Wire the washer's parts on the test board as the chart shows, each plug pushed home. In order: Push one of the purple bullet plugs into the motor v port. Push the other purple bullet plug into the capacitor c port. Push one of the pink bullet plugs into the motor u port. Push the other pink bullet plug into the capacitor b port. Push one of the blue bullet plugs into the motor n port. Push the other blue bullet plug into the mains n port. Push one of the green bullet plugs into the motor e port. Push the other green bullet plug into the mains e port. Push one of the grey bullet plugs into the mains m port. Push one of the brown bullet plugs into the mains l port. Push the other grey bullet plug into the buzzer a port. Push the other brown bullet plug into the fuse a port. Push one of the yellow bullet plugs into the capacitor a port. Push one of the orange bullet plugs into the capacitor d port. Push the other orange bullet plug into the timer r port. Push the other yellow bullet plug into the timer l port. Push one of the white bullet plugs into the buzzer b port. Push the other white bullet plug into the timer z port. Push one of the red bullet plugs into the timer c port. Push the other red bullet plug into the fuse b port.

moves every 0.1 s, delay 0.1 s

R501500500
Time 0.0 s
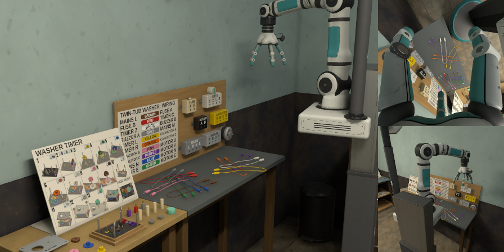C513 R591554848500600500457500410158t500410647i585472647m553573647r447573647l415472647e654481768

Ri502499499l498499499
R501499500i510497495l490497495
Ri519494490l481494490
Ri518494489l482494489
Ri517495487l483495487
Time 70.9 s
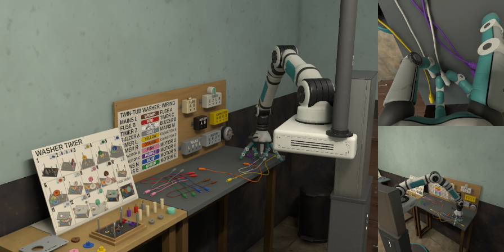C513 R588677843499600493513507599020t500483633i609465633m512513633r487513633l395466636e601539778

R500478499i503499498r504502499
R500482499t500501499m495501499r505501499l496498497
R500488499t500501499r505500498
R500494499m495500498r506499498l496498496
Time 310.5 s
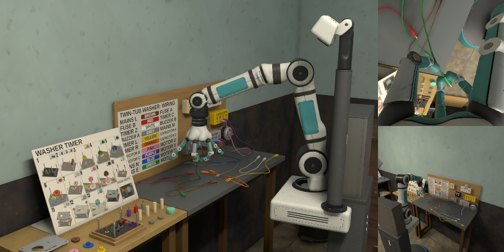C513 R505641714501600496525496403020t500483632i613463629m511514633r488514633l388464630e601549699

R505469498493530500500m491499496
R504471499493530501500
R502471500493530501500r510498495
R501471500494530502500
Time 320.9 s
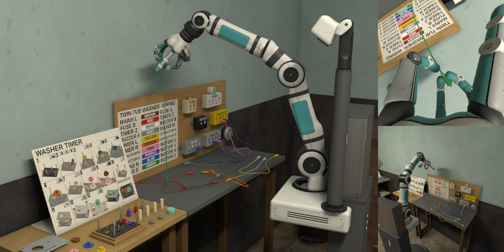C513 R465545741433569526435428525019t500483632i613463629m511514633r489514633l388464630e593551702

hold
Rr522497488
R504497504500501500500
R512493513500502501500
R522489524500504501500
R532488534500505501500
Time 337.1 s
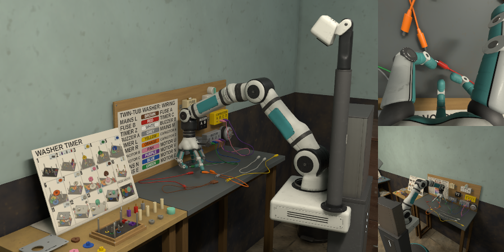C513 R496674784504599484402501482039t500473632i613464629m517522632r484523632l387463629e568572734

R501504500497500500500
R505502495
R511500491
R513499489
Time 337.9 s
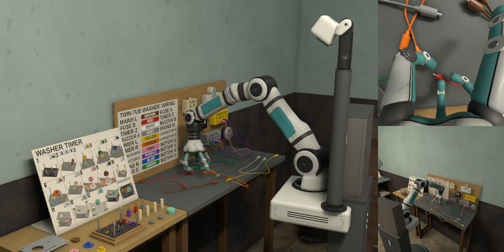C513 R502675779504598480402500482039t500473632i613464629m517522632r484523632l387463629e571570734

R516499492
R517499493
R516499493
R512499494
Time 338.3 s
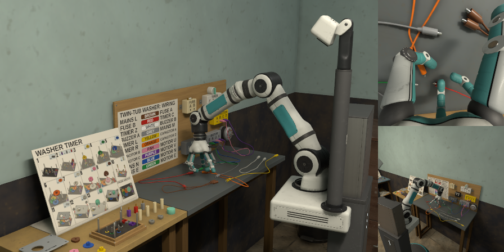C513 R510675776504598480402500482039t500473632i613464629m517522632r484523632l387463629e576565731

hold
R500496501
R498491502
R498487500504500501500
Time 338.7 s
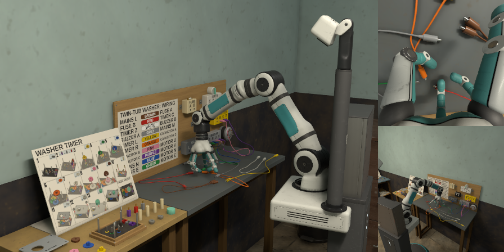C513 R511674775504598480402500482039t500473632i613464629m517522632r484523632l387463629e577564730

R500486498510500502500
R501487498513500502500
R501491499513500502500
R503493513510505500500
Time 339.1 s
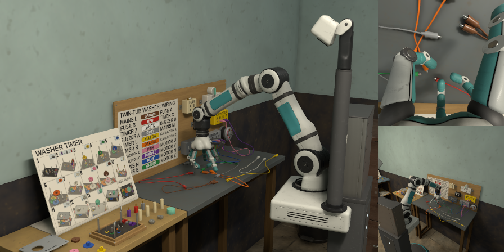C513 R510669775501600496402500482039t500473632i613464629m517522632r484523632l387463629e582559723

R506492531505512498500
R507493544501517497500
R508495548500518497500
R508499543500516497500
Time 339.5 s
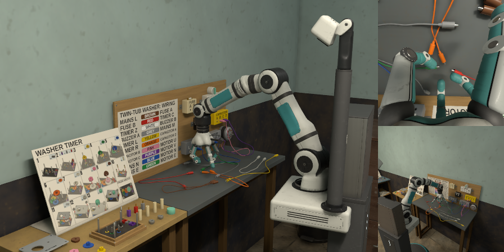C513 R512666790504600500400504501039t500473632i613464629m517522632r484523632l387463629e580561727

R507502534500513497500
R504502520500508498500
R502500508
hold
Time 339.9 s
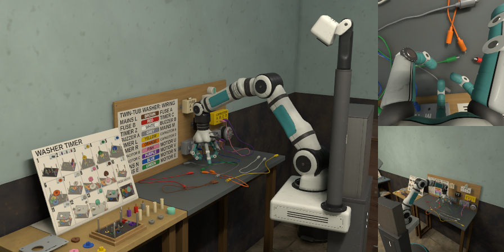C513 R514667802508600498402508517039t500473632i613464629m517522632r484523632l387463629e577567736

hold
R504498495500492501500
R508497491500483501500
R511497488500476500500
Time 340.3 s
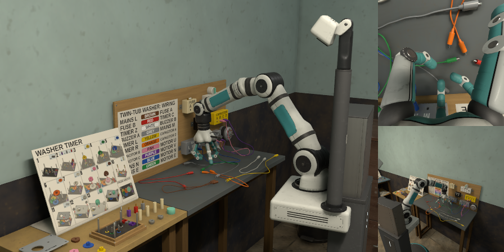C513 R516667801507600500400507505039t500473632i613464629m517522632r484523632l387463629e579565734

R510498489500472500500
R507498491500469500500
R504499495500468500500
R501501499500470500500
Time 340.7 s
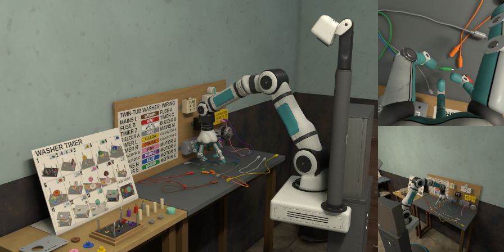C513 R518666797506600502406507466039t500473632i613464629m517522632r484523632l387463629e581563731

R498502504500475500500
R494502509500482500500
R491503512500488500500
R494503508
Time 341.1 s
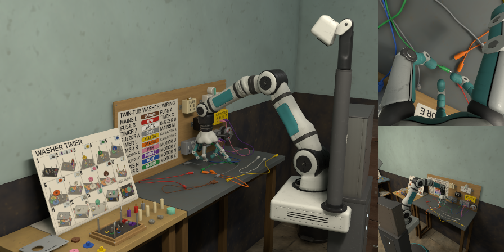C513 R516667800505600504423507437039t500473632i613464629m517522632r484523632l387463629e581563731

hold
R501499500500500501500
hold
R501499500
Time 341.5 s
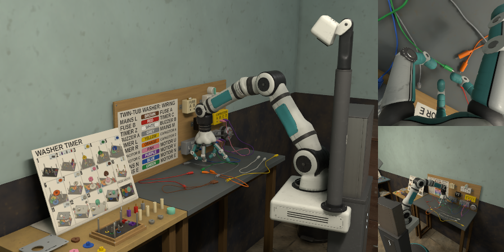C513 R515668801505600504425506434039t500473632i613464629m517522632r484523632l387463629e579565733

R501501500
R501508500
R501516500
R500521500501501499500
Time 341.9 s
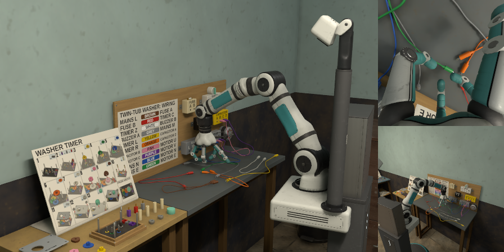C513 R515672801505600504425506434039t500473632i613464629m517522632r484523632l387463629e578566734

R500521500
R501517499
R502511499
R501506500
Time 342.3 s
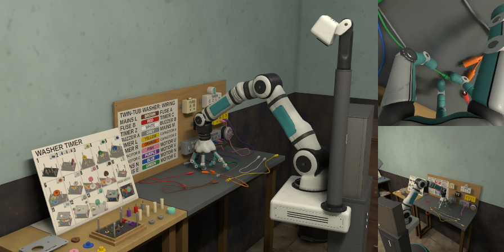C513 R515679801506600505424507435039t500473632i613464629m517522632r484523632l387463629e576568736

R500503500
R501501500
Rt500501500m499499500r500499500
Rt500505500m497497500r503496500
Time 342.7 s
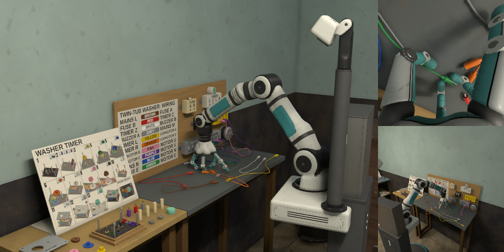C513 R515680801505600505424507435038t500473632i613464629m516522632r484522632l387463629e576568736

Rt500508500m495494500r505493500
Rt500504501m496495501r502497501
Rt500504500r500501500
Rt500504500m497497500r499502500
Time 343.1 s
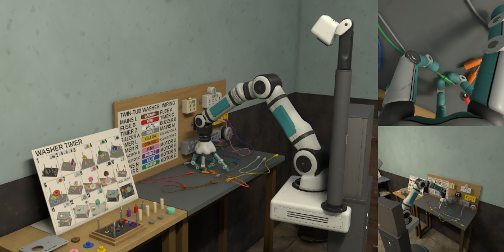C513 R515680801505600505424507435027t500479633i613464629m513517632r487517632l387463629e576568736

Rt500501499i499500501m499500499r502499499l501500501
Rt500501498i496501503m498499499r503496499l504501503
Rt500502497i494502505m498498498r504495498l506502505
Ri494502505l506502505
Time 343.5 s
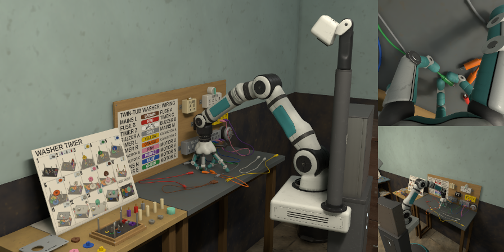C513 R515681801505600505424507435023t500482631i610464631m512515632r487516632l390464632e576568736

Rt500503498i494502505m497497498r504497498l506502505
Rt500502499i494502505l506502505
Ri494502504l506502504
Rt500501500i494502504r503498499l506502504
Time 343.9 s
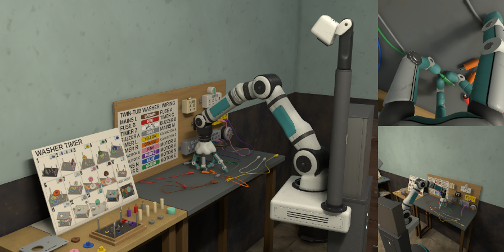C513 R515680801506600505424508435018t500485629i605466636m512513631r488514631l396466637e576568736

Rt500502500i494502504l506502504
Ri494502504r504498498l506502504
Ri494502504m496499499r504497498l506502504
Ri493502504m496498499l506502504
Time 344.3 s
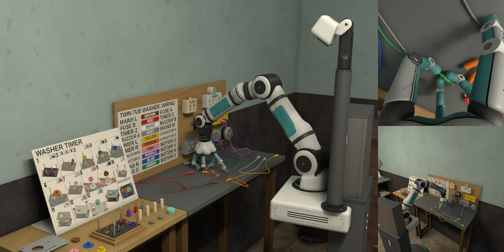C513 R515680801506600505424508435017t500486630i603467637m512513631r488514631l399467638e576568736

Rt500502499r504497498l507502504
R500499499i493502504
R500497499t500497503i512496491m498502501r502501501l495498496
R501492500t500496504i514496490m498503502r503501502l488497492
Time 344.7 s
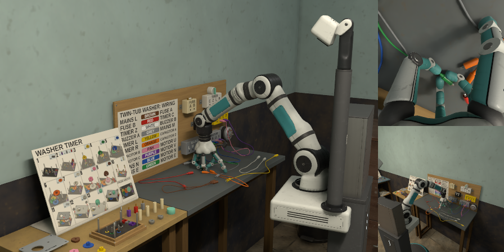C513 R515680801506600505424508435016t500486630i599467639m512511631r488513632l401467640e576568736

R501485500t500495504i513496490m497503502l483495486
R501479500i504499496r504501500l490497492
R501478499t500500499m496502499r505500498l496499497
R501481500t500501499
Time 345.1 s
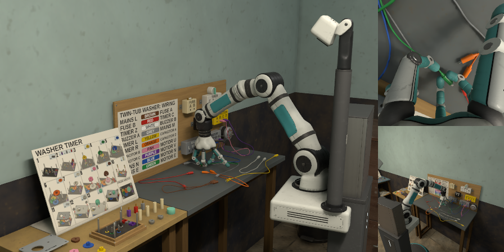C513 R515673801505600505424507435021t500481634i613464629m512514634r488515635l386463628e577566734

R501485500i501499499m496500498r505499497
R501491500i502499498m495500498
Ri504499496m495499498r505499497
Ri502500498
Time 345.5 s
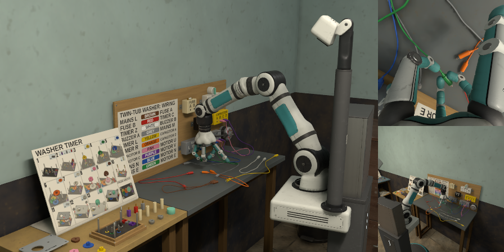C513 R515668801506600505424507435021t500483633i611464631m512515634r488514634l388464630e579565733

Rm494499497r506499497
Rm494498497
Rm493498497
Rm493498497
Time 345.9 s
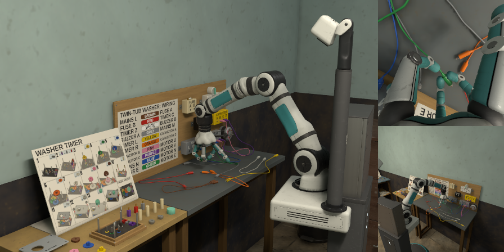C513 R515668801506600505424507435020t500483633i613464629m512515634r489514633l388464630e579565733

R506494497499502502500r507499497
R515487491497506504500m493498496
R523480490495513507500
R524478495494520510500m492497496
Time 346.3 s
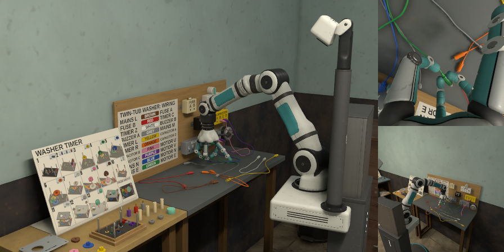C513 R519665799502600502420502440020t500483633i613464629m512515633r489514633l388464630e582562731

R522478503494525511500
R519479510495528511500r508500497
R517480514496529512500m492498496
R515481516497529513500
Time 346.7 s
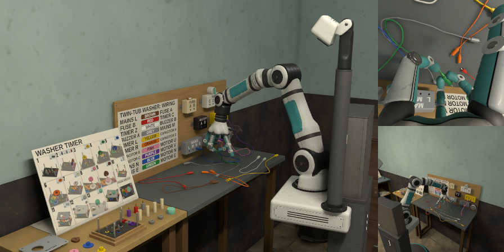C513 R528655802482598497404481481020t500483633i613464629m511514633r489514633l388464630e595556726

R513481519499528514500m491498496
R512482521501528514500m491497495r509499496
R509483524502527514500
R506485527503526513500
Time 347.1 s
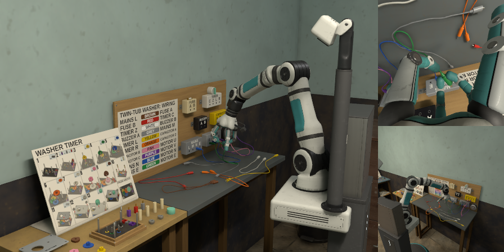C513 R532648810464593507408464517019t500483633i613464629m511514633r489514633l388464630e601553723

R502488529504524512500m490498495r510500496
R496492530505520510500
R486499531505515507500
R476508532504510505500
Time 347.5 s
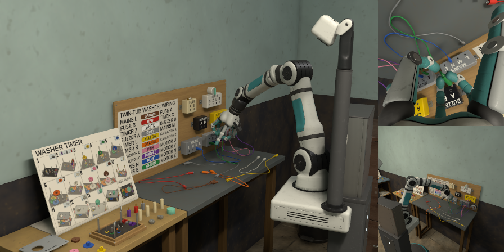C513 R531643824455586526426448542019t500483633i613464629m511514633r489514633l388464630e603553723

R471514529502506503500
R472515524502503502500r511500496
R478511516m489497495
R485505510
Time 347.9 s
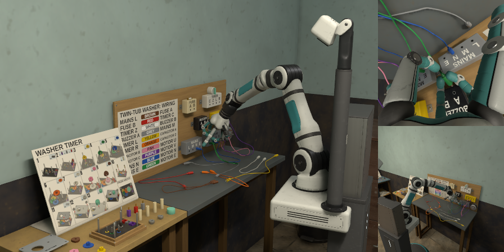C513 R518650836454583532432444547019t500483633i613464629m511514633r489514633l388464630e594559735

R490500506
R493498504500500500500m489498494
R495497503r512499495
hold
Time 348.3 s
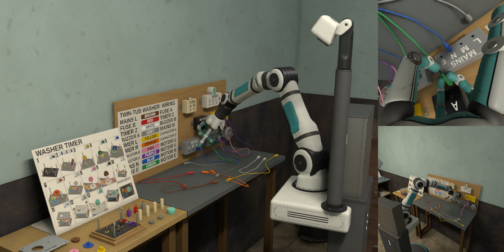C513 R514650839454583532432444547019t500483633i613464629m511514633r489514633l388464630e592561737

R500496499
R502494498501500501500m488498494
R503492498
R504490498501500502500t500501500r513500495
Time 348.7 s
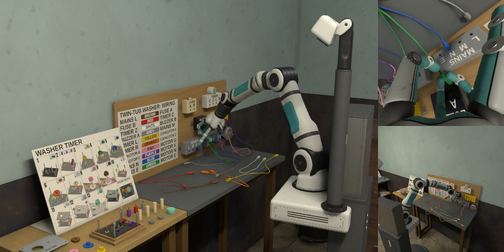C513 R515648839454582532432443547019t500483633i613464629m511514633r489514633l388464630e593561736

R503489498501500502500t500501500
R502490499502500502500
R503492498m487499493
R505493496t500499501r513499494
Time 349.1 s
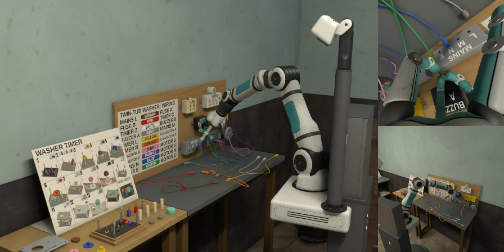C513 R515645838452581534433441546018t500485631i613464629m511513633r489514633l388464630e594560735

R509499493498500501500
R513507490495500502500t500497502r514499493
R513518490491500502500
R508529492487499502500r513498493
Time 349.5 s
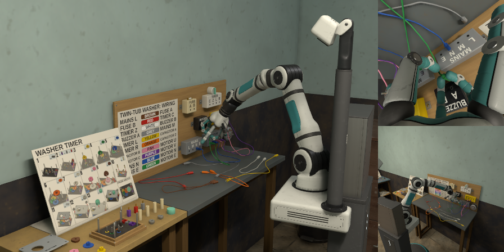C513 R519647835450582530434442549019t500483633i613464629m511513633r489515634l388464630e596558733

R503535495486499502500m486500493
R500535498488499501500r513498492
R497531501491499499500r514498492
R494524503495499498500r514497492
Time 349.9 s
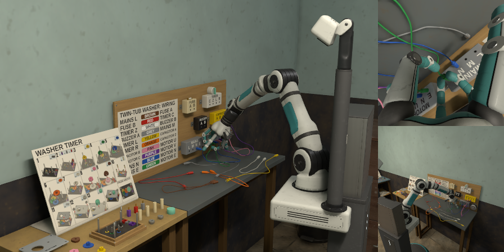C513 R520663833449585512434453558020t500482633i613464629m511513632r489515633l388464630e593565744

R494515503498499498500m485500493
R497506501
Rt500501500
R501499499500500500500
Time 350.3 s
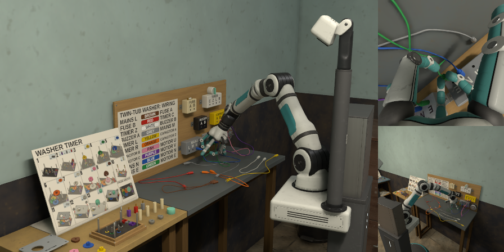C513 R518667834451587510432455559019t500483633i613464629m511513632r489515633l388464630e591568747

Rm485501494r514496492
hold
R499498501499502500500m484501493r515496491
R498495503499504499500
R496495505499504499500t500500499
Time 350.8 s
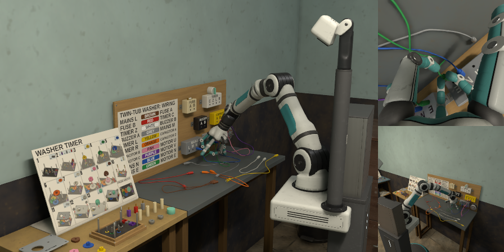C513 R518667835451587510434456560019t500483633i613464629m511513632r489515633l388464630e590568747

R495496505r515495491
R494498503502501501500
R495498502505501504500m483501494
R495497502507501506500m483502494
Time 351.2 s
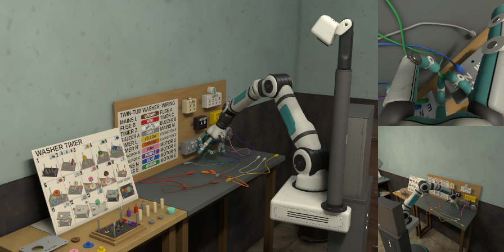C513 R516666837452587511435456562019t500483632i613464629m511513632r489514633l388464630e589569748

R496497502509501508500r516496491
R496498503509501507500m484504495
Rm484505495r517498492
Rt500500501m484506496r518499492
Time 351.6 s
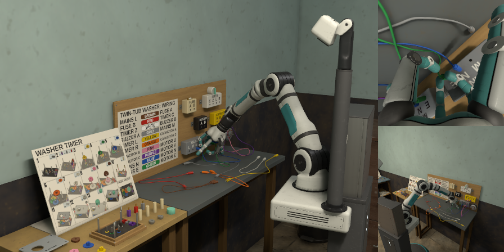C513 R514666838444580522441443557016t500483632i613464629m510511631r488512631l388464630e591567745

Rm484507496
Rm484508496
R498496502503500503500t500500501m484508497r518500493
R495497502507500507500m484508497r519501493
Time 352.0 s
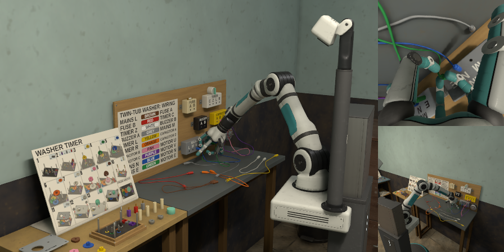C513 R514666838444580522441443557016t500483632i613464629m510511631r488512632l388464630e591567745

R494497503509500508500t500500501m483509497
R494497505509501507500r519503494
R495497506507501505500t500500501m482510497
R495498506r518505495
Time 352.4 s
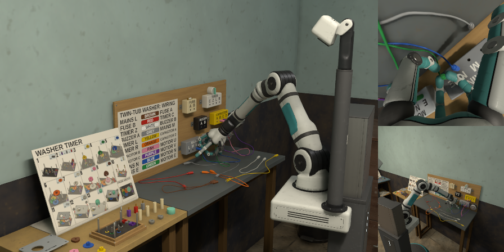C513 R513666838437571530447432551015t500483633i613464629m511511631r490509630l388464630e592566744

R496498505m481510497r518506495
R495498504r518507496
Rm481511497r518508496
R495499504m480511497r519509497
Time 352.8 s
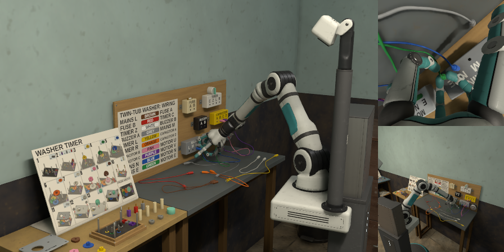C513 R512667839435569532449429549016t500483633i613464629m512512631r490509630l388464630e591566744

Rr519510498
Rm480512498r519511498
Rm479512498r519511499
Rr519512499
Rt500500499m479513498r519513499
R496499503t500496499m480516498r517516499
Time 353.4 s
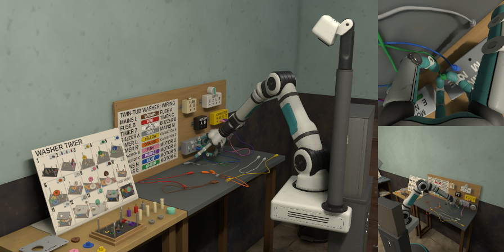C513 R512667839435569532449429549016t500483633i613464629m512513632r490510630l388464630e591566744

R497500500t500492499m483519498r514521500
R497500499t500488499m485523497r511524499
R498500500t500491500m488523497r509525499
R498499500t500496500m489521497r509523499
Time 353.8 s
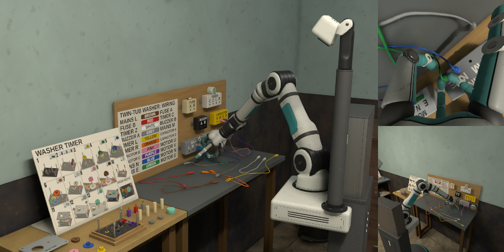C513 R513668838435569532449429549034t500473632i613464629m511522632r488520631l388464630e592566744

R499497500m491518498
R499496500m492514499r511516499
R499495501m493512500r511513500
R500495500m493509500r511511500
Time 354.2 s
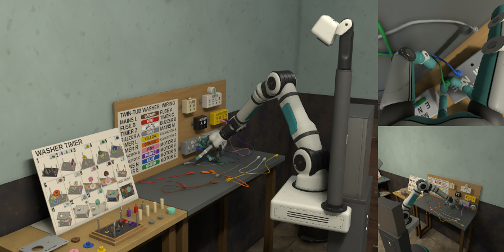C513 R513670837435569532449430549047t500471632i613464629m511531631r487531631l388464630e592566744

Rm494508501r510509501
R500494499m494506500r509506500
R502493498m495504501r509505500
R507492495502500500500m495502500r508503499
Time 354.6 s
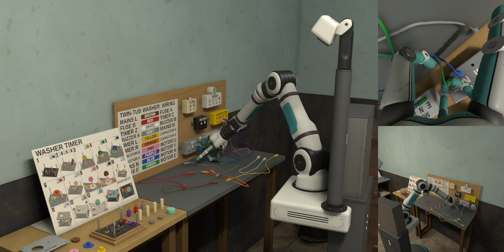C513 R514669836436569532449430549050t500471632i613464629m511533633r487533634l388464630e592565743

R512490492505500498500m495499499r508501498
R517490488507499495500m495497498r508498497
R520492486509499494500m499493498r506495497
R519494486506498493500m508492500r491492500
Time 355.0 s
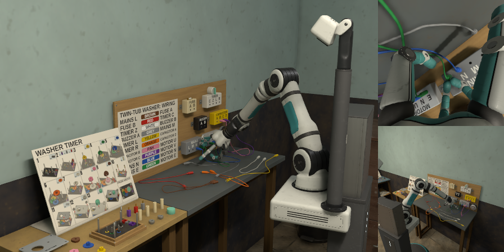C513 R519667834438570536446429545050t500471632i613464629m508534633r493535633l388464630e595561739

R514496486500496492500t500501501m507491500r491490500
R511497486495495491500r492492500
R510498486493494490500t500497501m502497499r497496499
R509497485493492487500t500501500m501498500r499498500
